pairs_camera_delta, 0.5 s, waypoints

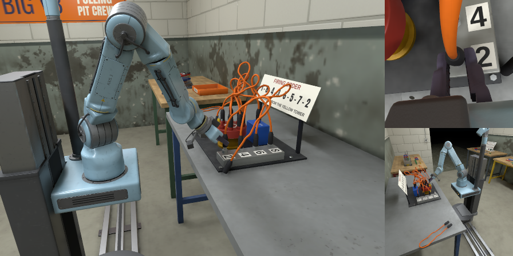R 114 46 952, 74 56 38, 25 30 -92, 18. Base. Camera 1297, -3 -94 -33

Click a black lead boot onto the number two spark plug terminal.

position x=+0 y=+4 z=+2 rotation rx=+0.0 ry=+0.5 rz=+0.1 grip=-18 | base forward=+0 left=+0 turn_left=+0.0
